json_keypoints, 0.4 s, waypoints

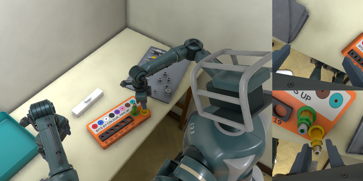R 419 -92 98, -15 -10 -98, 54 -84 0, 34. L 490 352 251, 0 0 -100, 26 -97 0, 110. Base. Camera 7 534 1060, 39 -53 -76, -80 -60 1
{"right": {"points": [436.4, -80.5, 215.7, 404.1, -69.2, 97.5, 433.3, -114.6, 97.6]}, "left": {"points": [490.0, 351.6, 371.0, 506.5, 288.7, 251.0, 473.0, 414.3, 251.0]}, "base": [0.0, 0.0, 0.000]}

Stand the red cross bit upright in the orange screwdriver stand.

{"right": {"points": [455.8, -139.6, 254.4, 417.7, -123.1, 138.6, 438.6, -172.9, 137.2]}, "left": {"points": [489.9, 351.5, 371.1, 506.4, 288.6, 251.1, 472.9, 414.2, 251.1]}, "base": [-0.2, 0.2, 0.000]}
